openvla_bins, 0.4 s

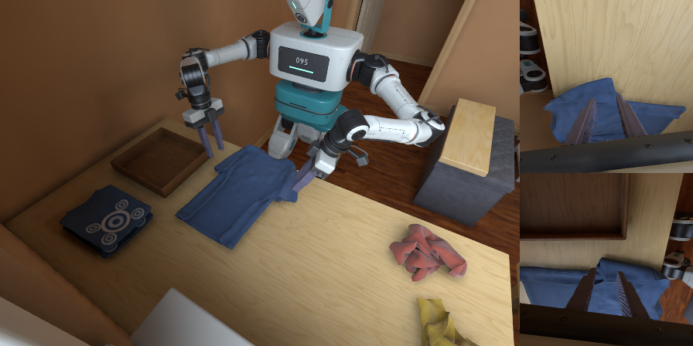R -156 -80 931, 15 78 60, 65 -54 54, 40. L 119 28 829, -41 56 72, -26 69 -68, 39. Base. Camera 690, 0 -70 -71

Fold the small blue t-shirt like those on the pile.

128 139 139 140 122 138 79 123 139 138 131 108 131 85 128 128 128
